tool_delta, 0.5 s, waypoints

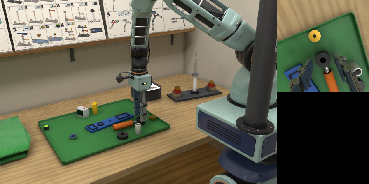R -5 516 1066, 0 100 0, 43 0 -90, 52. Base. Camera 568, -1 36 93, 100 2 0

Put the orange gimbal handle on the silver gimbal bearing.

R500500521500500500500
